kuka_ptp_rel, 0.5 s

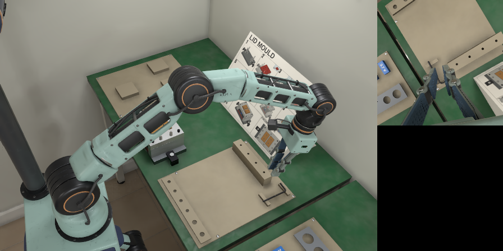R joints -10 55 -23 58 19 84 -4, 608 -4 129, -24 3 -97, 12 99 0, 16. Torso joints 337. Base. Camera 115 -566 1059, 23 64 -73, 94 -33 1

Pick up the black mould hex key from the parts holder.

PTP_REL {A1 3.42, A2 10.42, A3 2.39, A4 -11.32, A5 -2.92, A6 0.81, A7 -10.16}
